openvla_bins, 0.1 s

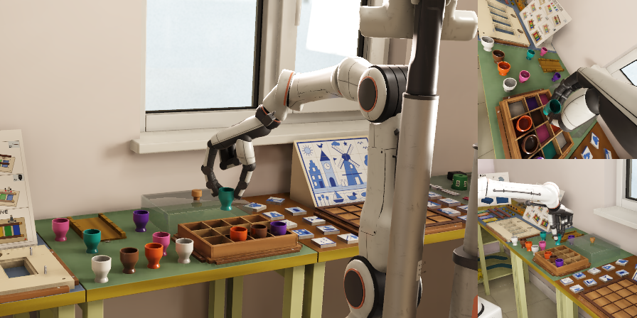R -29 73 1767, -8 97 24, -93 -16 33, 30, tips 22 38 176, 33 91 178, 9 88 178, -14 60 80, -31 59 73. Base. Camera 1382, 4 -97 -22

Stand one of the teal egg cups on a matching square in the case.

145 130 137 127 125 127 29 128 128 128 128 128 128 128 128 128 128 128 128 128 128 128 128 128 128
